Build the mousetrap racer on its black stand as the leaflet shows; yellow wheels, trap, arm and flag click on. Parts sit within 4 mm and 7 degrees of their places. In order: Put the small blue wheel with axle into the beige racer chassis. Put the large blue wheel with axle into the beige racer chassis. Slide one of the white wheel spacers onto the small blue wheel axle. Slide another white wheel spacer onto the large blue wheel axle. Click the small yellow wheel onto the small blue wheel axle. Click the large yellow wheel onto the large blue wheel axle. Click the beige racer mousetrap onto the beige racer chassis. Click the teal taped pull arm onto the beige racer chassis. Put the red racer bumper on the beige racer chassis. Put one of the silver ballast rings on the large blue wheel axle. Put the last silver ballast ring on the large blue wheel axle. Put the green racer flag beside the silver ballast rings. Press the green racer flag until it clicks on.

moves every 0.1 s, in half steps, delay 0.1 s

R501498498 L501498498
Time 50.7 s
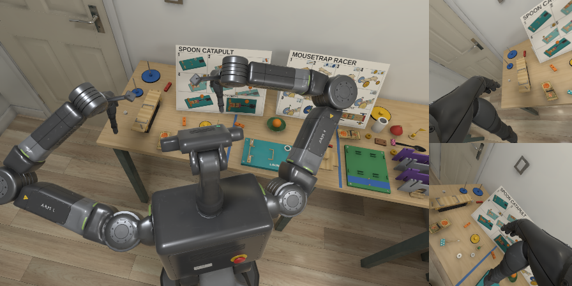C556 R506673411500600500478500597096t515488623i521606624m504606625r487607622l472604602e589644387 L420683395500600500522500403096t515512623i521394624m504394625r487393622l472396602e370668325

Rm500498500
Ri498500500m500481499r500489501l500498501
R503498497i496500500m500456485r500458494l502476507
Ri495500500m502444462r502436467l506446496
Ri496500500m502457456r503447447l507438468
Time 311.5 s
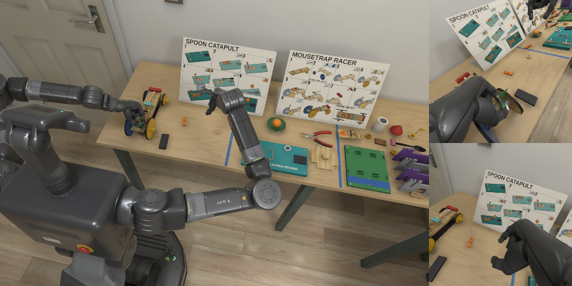C556 R499705426460591508521500598019t515523624i515571626m506543574r490541566l478540559e540694331 L427731426528593475434500424002t515466624i516442626m507456564r490459558l479460552e320670411

L497498497500502500500t500501500i500499500
Lt500502500i500498500
Lt500502500i500498500
Lt500503500i500498500
Lt500506500i499492499m500500502r500500502l501501502
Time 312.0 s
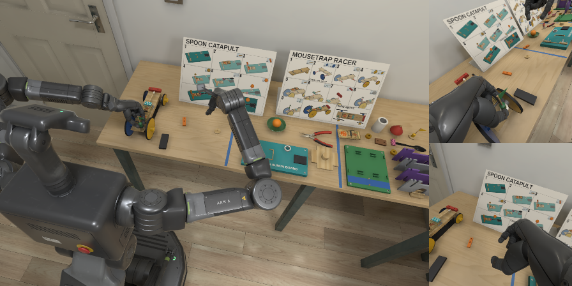C556 R499705426460591508521500598019t515523624i515571626m506543574r490541566l478540559e540694331 L427731425528593475433500426006t515468624i516440626m507456565r490459558l478459553e319670411

Lt500505500r500500504l500501504
Lt500503500i499495500m499500507
hold
L496492502r500500502l500500502
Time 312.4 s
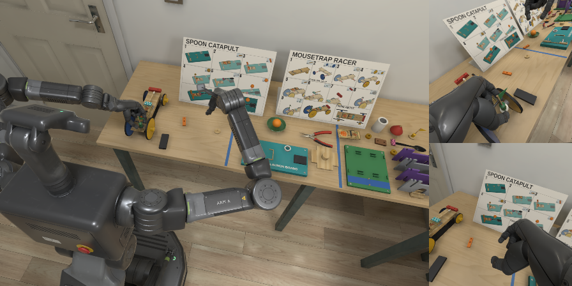C556 R500705426460591508521500598019t515523624i515571626m506543574r490541566l478540559e540694331 L427731425528593475433500426014t515474624i515433625m507456568r491459562l478461556e319670411

L493480505m500500502
L491466508m500500502r500500502
L489458507m500500502r500500502l501500502e494478492
L489448507e491470489
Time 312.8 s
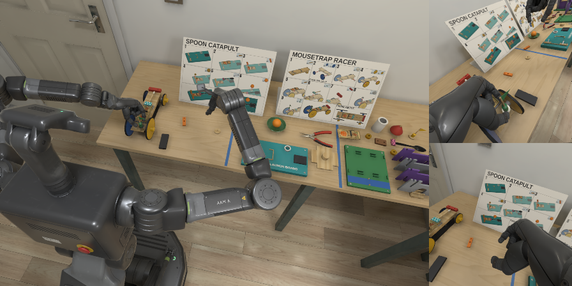C556 R500705426460591508521500598019t515523624i515571626m506543574r490541566l478540559e540694331 L426728426528593475433500426014t515474624i515432626m506457573r491459564l478461558e319669410

L488438505r500500502
L491434505
L492446504
L493466502
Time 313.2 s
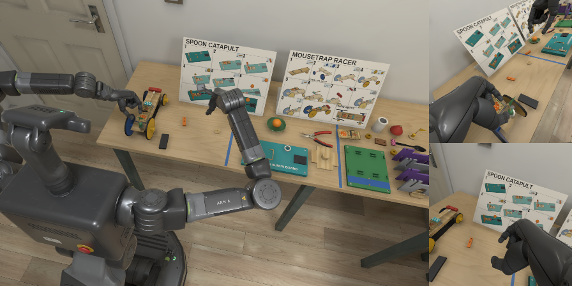C556 R499705426460591508521500598019t515523624i515571626m506543574r490541566l478540559e540695331 L424717428528593475433500426014t515474624i515432626m506457574r491459566l479461559e316663408

L494484500
L497494500
hold
hold
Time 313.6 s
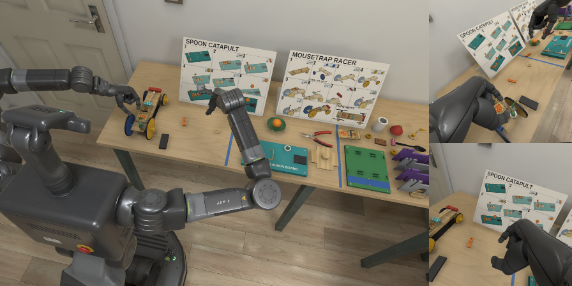C556 R499705426460591508521500598019t515523624i515571626m506543574r490541566l478540559e540695331 L423712428528593475433500426014t515474624i515432626m506457574r491459566l479461559e316662407

hold
Rt515505501i500511500m499502504r500499501
Rt540525493i501532497m498511532r500500517l500499506
Rt551546477i507558483m496554551r496526548l496508530
Rt538561461i509557475m497598530r493578547l487542544
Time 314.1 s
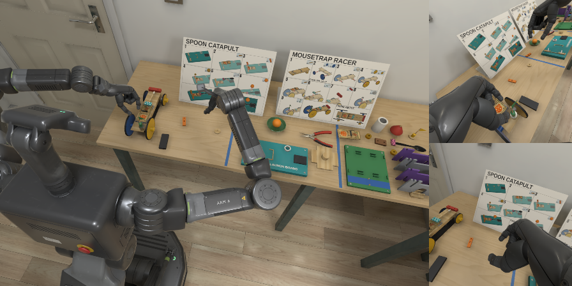C556 R499705426460591508521500598020t531528625i515582626m506544582r490539570l478539560e540695331 L424712428528593475433500426014t515474624i515432626m506457574r491459566l479461559e316662407

Rt503562454m500599497r492598518l480577524
Rt487541468i506515489m502562476r496577488l483571501
Rt489517486i504507493r499534482l492544484
Rt492505498i502505495r500510491l500512491
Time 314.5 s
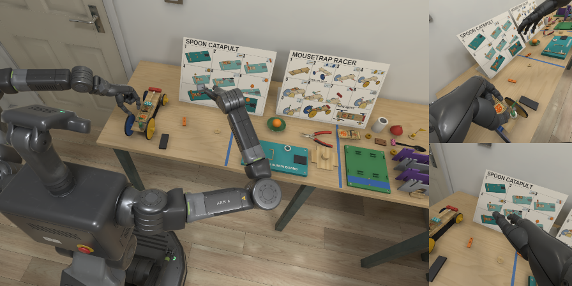C556 R499705426460591508521500598030t563599577i524638602m504648608r482631610l460606599e540695331 L424712428528593475433500426014t515474624i515432626m506457574r491459566l479461559e316662407

R494498498i501504496m500502498r500506494l501507493 L497500500t500497500i500505500
R479502500503500497500r500505495 L500506516500494497500t500495500i500506500
R459510502506498492500 L500514534498488496500
R431518505510496488500t500501499 L502526559497480495500t500498500i501504499e517508511
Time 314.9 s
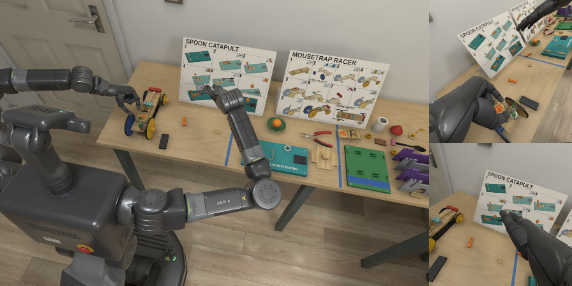C556 R498705426460591509521500598030t556603575i527644597m504654602r482643599l460621586e540695332 L424713429528593475434500425010t515471624i515436626m506457574r491459566l479461559e316663407

R411524506513496485500 L504536579497472495500t500494499i501508498m500500499r500500498l500500499e521514512
R397528507514496483500 L506540589495468493500t500499500i500500499m500500501r499500500l500501500e527522518
R394530508514496483500 L505544590495468493500t500499500e529528519
R390530507515494482500t499500500 L507544595496466492500m500500501r500500501l500500501e531528519
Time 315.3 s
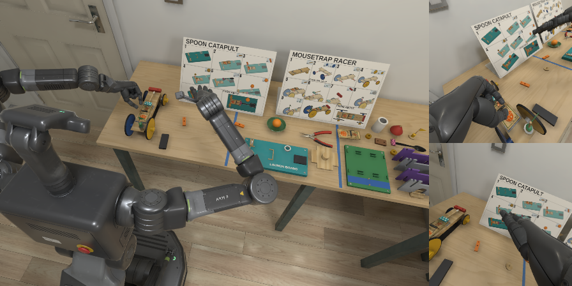C556 R483710428469594515518490598030t556604574i527644597m504654602r482645597l460623585e538698337 L425719444536591478447500415002t515467624i516443625m506457574r490459565l479461559e320666410

R393528506515494482500t499500500 L507542595499466492500i500498501e534530518
R393528506515494482500t500500501 L506540589499466492500e537530518
R394530508517494483500t499501500 L506538583498470493500e538530517
R394530508519494484500 L504530566498476493500e535524514
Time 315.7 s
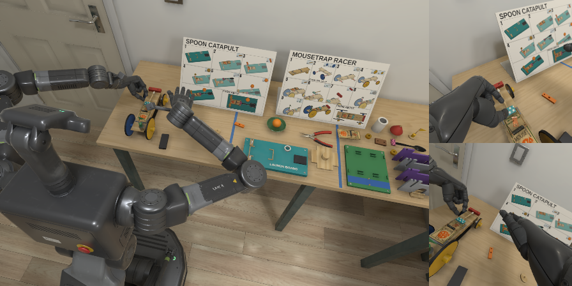C556 R463717429480595524512478597030t556604574i527644597m504654602r482645597l460623585e531704351 L427728463545588485468500405005t515467624i516439625m506457575r490459566l479461560e326672413

R397530507519492484500t501500500 L503518547500482494500
R397530505517492483500t499500500 L502506523
R394532505517492483500
R401530506519492484500t497501500
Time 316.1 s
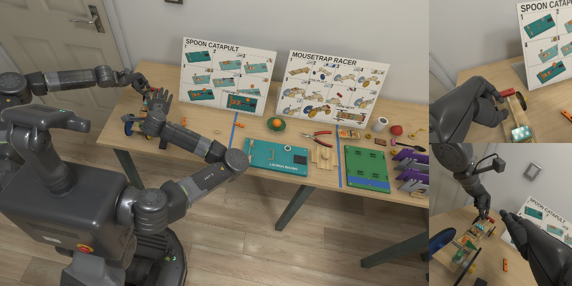C556 R442723431489593535504465594030t557604574i527644597m504654602r482645597l460623585e518711366 L428733474550586490480500402005t515467624i516439626m506457575r490459566l479461560e331675415

R408528506517492486500t500501500e428524549
R426522503515494489500t499500500e442514538 L500498497
R448514503509496492500t501499500 L500498497
R473506501505498497500t494502500
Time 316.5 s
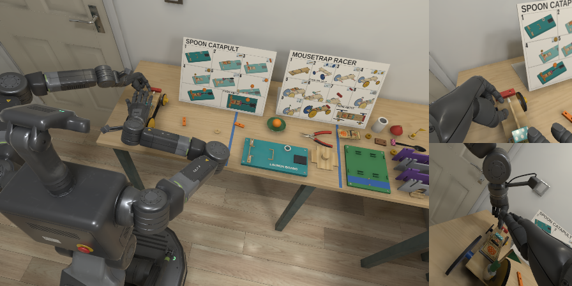C556 R424729433496589545496455589030t557604574i527644597m504654602r482645597l460623585e503716376 L427733474550586490480500402005t515467624i516439626m506457575r490459566l479461560e331675415

hold
Rt498501500
Rt498501500
hold
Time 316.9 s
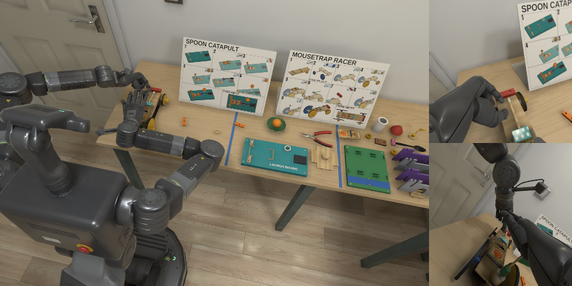C556 R421730433497588547494453588029t553605574i527644597m504654602r482645597l460623585e500717377 L427733474550586490480500402005t515467624i516439626m506457575r490459566l479461560e331675415

Rt501500500
Rt503499500
hold
L503498497
hold
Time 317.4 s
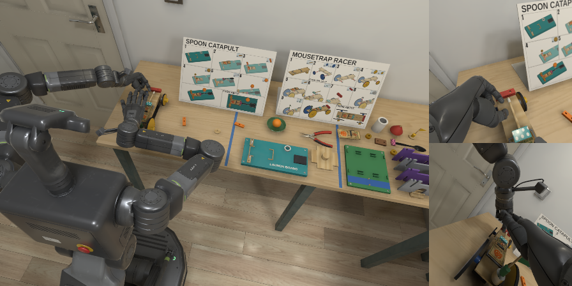C556 R421730433497588547494453588030t555604574i527644597m504654602r482645597l460623585e500717377 L427733474550586490480500402005t515467624i516439626m506457575r490459566l479461560e331675415

hold
hold
R500512497 L500508497
R500524497 L500520497
R501532498 L501522498
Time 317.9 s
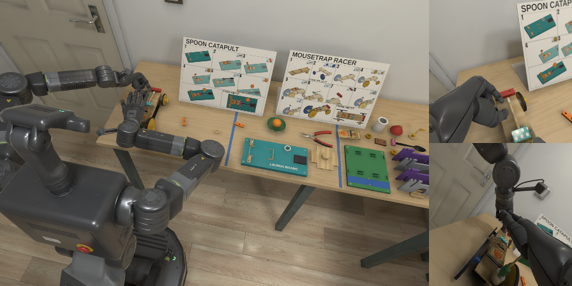C556 R421731433497588547494453588030t556604574i527644597m504654602r482645597l460623585e500717377 L428733474550586490480500402005t515467624i516439626m506457575r490459566l479461560e332676416

R501528498 L501514498
R501522498 L501506498
R503518497 L500508497
R501512498 L500510497
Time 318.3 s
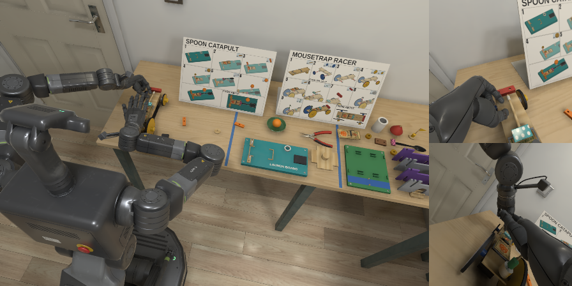C556 R421737433497588547494453588030t556604574i527644597m504654602r482645597l460623585e501721375 L428737474550586490480500402005t516467624i516439626m506457575r490459566l479461560e332678416

R501510498 Lt499501500
R500512500 Li499500500
R501516498 Lt498501501
R501518498
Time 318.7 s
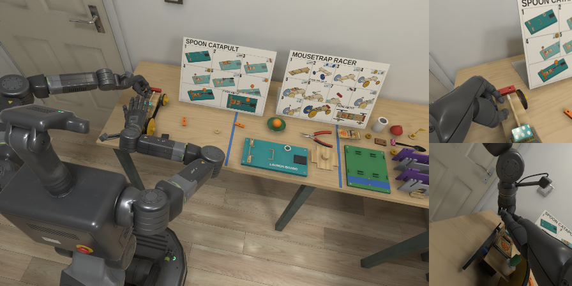C556 R421738433497588547494453588030t556604574i527644597m504654602r482645597l460623585e501722374 L428737474550586490480500402005t516467624i516438626m506457575r490459566l479461560e332678416

R501522498
R500526500
R498530499 Lt498502500
R498530499500500500500 Lt497503500
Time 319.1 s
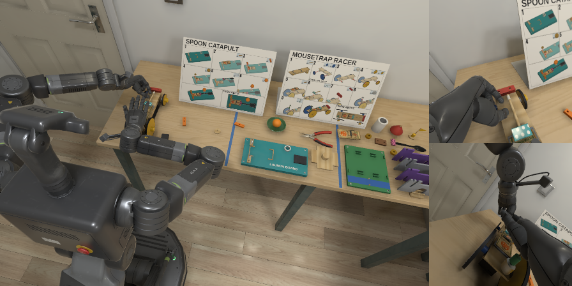C556 R421738433497588547494453588030t556604574i527644597m504654602r482645597l460623585e501722374 L428737473550586490480500402004t516466625i515438626m506457575r490459566l479461560e332678416

hold
Li500501499
hold
Lt497503501
R498520499e501504496 Li500499501
R497508500
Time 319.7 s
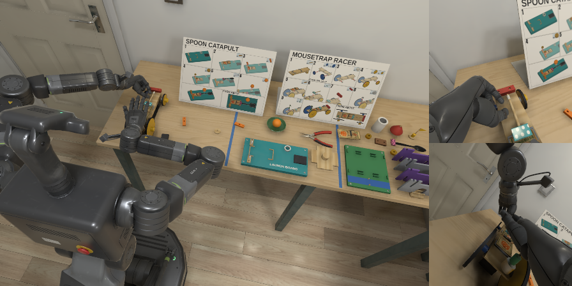C556 R421739433497588547493453588030t556604574i527644597m504654602r482645597l460623585e501722374 L428737473550586490480500402003t516466624i516440625m506457575r490459566l479461560e332678416

R499494502 Lt496504501
R499480502 Lt496504500
R504458498 L498504499t496510500i499495500
R511432496500502503500 L498492499t495514500i499491500
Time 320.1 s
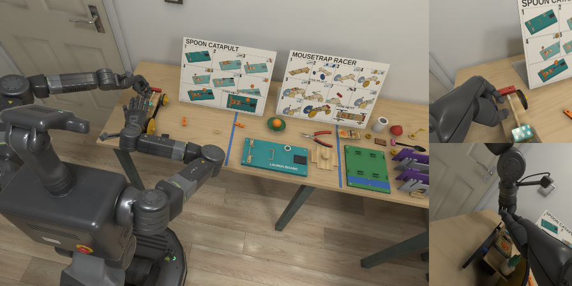C556 R421738433497589546494454589030t556604574i527644597m504654602r482645597l460623585e501721375 L428737474550586490480500402005t516467625i516439626m506457575r490459566l479461560e332678416

R529424490494502508500e522460505 L491472498t495515500i499489500
R550428484486504517500e544458488 L479446500t497511500i500493500
R569440480479506522500 L457428498502500501500t502501500
R576448478475506526500 L437422488502500504500t503501500i500494500
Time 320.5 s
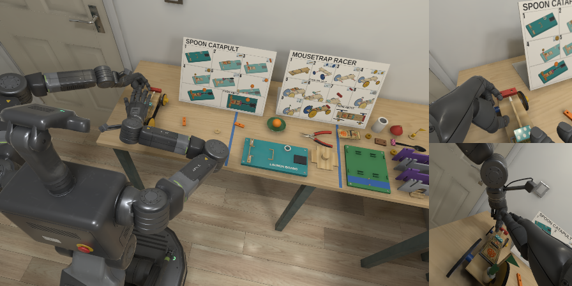C556 R426725432493590542497457590030t556604574i527644597m504654602r482645597l460623585e505714376 L426732474550586490480500402024t511482624i515429626m506457575r490459566l479461560e330675415

R573454478475506526500 L417430477500500506500t503504500i500492500e428464468
R572456480475506523500 L406438468500500506500e421464460
R562460482479504522500 L403450463500500506500
R551468486483504517500 L404452461502500507500
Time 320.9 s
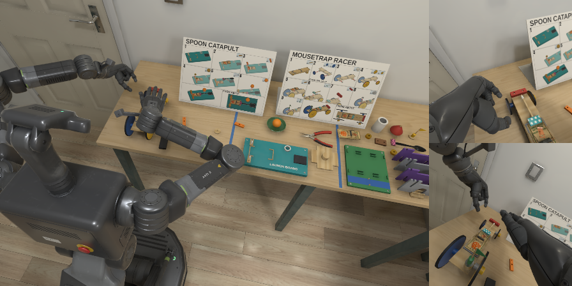C556 R440716427479594527507474596030t556604574i527644597m504654602r482645597l460623585e517709367 L411718471547588491481500402030t515485624i515422626m506457575r490459566l479461560e316668409

R533484489488502511500 L416462463
L435468474500502506500
R504496498499500502500 L459482484
L484492491
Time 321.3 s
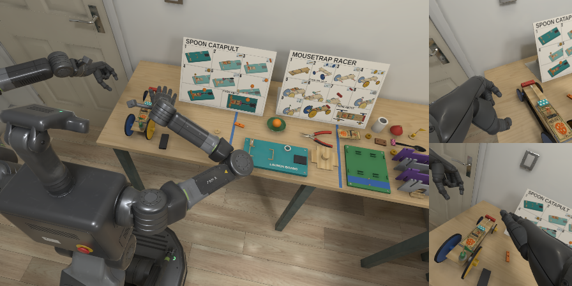C556 R447711425471594519511483598030t556604574i527644597m504654602r482645597l460623585e523707362 L394710464544589492481501402032t515486624i515421626m506457575r490459566l479461560e302666399

hold
hold
L501496498
hold
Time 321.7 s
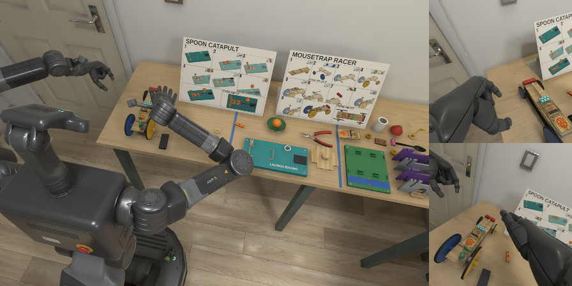C556 R448711425471594519511483598030t556604574i527644597m504654602r482645597l460623585e523707362 L392710463543590491480500402032t515486624i515421626m506457575r490459566l479461560e300666398

hold
hold
hold
hold
